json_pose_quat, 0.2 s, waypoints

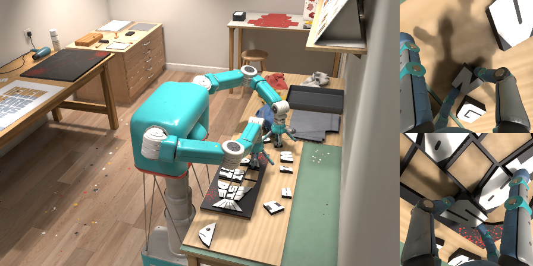R 376 122 54, 0 -1 -100, 3 100 -1, 55, tips 0 -34 123, 88 0 115, 0 35 123, -90 0 114. L 454 349 33, 1 0 -100, 36 -93 0, 39, tips 0 26 123, 93 0 111, 0 -26 123, -95 0 110. Base. Camera 663 -1400 1212, -30 79 -54, 94 33 -4
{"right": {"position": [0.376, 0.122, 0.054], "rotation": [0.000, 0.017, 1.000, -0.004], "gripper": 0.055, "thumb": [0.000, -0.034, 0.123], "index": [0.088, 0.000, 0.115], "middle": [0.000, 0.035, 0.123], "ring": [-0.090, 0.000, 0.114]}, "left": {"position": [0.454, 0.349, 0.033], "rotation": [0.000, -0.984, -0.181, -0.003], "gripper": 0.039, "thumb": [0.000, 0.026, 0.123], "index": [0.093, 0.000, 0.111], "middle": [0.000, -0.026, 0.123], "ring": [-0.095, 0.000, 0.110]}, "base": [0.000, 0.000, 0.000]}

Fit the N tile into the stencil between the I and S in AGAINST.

{"right": {"position": [0.375, 0.122, 0.051], "rotation": [0.001, 0.018, 1.000, 0.001], "gripper": 0.041, "thumb": [0.000, -0.030, 0.123], "index": [0.090, 0.000, 0.114], "middle": [0.000, 0.028, 0.123], "ring": [-0.091, 0.000, 0.113]}, "left": {"position": [0.454, 0.349, 0.034], "rotation": [0.001, -0.984, -0.180, -0.005], "gripper": 0.023, "thumb": [0.000, 0.024, 0.123], "index": [0.096, 0.000, 0.109], "middle": [0.000, -0.024, 0.123], "ring": [-0.096, 0.000, 0.109]}}
